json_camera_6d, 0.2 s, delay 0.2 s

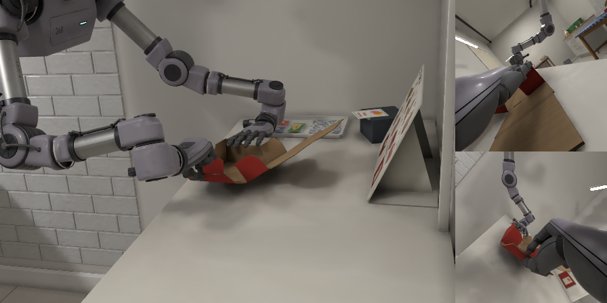R -59 46 1362, 39 56 73, 23 -82 51, 0, tips 15 33 123, 20 47 123, 5 45 63, -12 42 56, -28 40 51. L 54 31 1671, -15 96 -24, 41 28 87, 30, tips 56 -104 74, 30 -144 96, 5 -153 102, -20 -144 97, -44 -122 85. Base. Camera 588, -8 -94 -34
{"right": {"position": [-0.059, 0.046, 1.362], "rotation": [-0.890, 0.031, 0.455, 0.234, -0.825, 0.514], "gripper": 0.000, "thumb": [0.015, 0.033, 0.123], "index": [0.020, 0.047, 0.123], "middle": [0.005, 0.045, 0.063], "ring": [-0.012, 0.042, 0.056], "little": [-0.028, 0.040, 0.051]}, "left": {"position": [0.054, 0.031, 1.671], "rotation": [-0.898, -0.030, 0.438, 0.413, 0.281, 0.866], "gripper": 0.030, "thumb": [0.056, -0.104, 0.074], "index": [0.030, -0.144, 0.096], "middle": [0.005, -0.153, 0.102], "ring": [-0.020, -0.144, 0.097], "little": [-0.044, -0.122, 0.085]}, "base": [0.000, 0.000, 0.000]}

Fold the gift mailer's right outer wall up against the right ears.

{"right": {"position": [-0.059, 0.058, 1.369], "rotation": [-0.892, 0.033, 0.452, 0.247, -0.800, 0.546], "gripper": 0.000, "thumb": [0.016, 0.041, 0.121], "index": [0.020, 0.040, 0.120], "middle": [0.005, 0.044, 0.064], "ring": [-0.012, 0.042, 0.056], "little": [-0.027, 0.039, 0.052]}, "left": {"position": [0.050, 0.041, 1.671], "rotation": [-0.899, -0.024, 0.436, 0.416, 0.259, 0.872], "gripper": 0.025, "thumb": [0.055, -0.104, 0.074], "index": [0.029, -0.135, 0.105], "middle": [0.005, -0.154, 0.101], "ring": [-0.020, -0.144, 0.097], "little": [-0.044, -0.121, 0.086]}, "base": [0.000, 0.000, 0.000]}
